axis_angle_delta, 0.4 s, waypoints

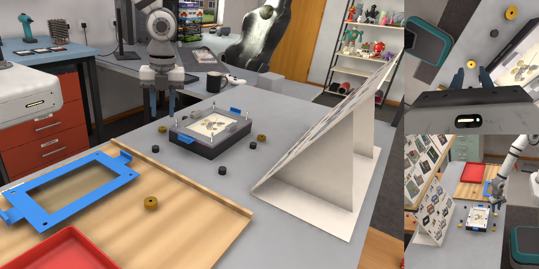R 446 301 63, 0 0 -100, 81 58 0, 36. Base. Camera 881 -238 369, -44 77 -47, 85 52 6

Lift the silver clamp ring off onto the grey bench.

position: 3.9 4.1 3.1; rotation: 0.00 0.01 -1.00 28.8; gripper: 3.4
base: 0.0 0.0 0.0
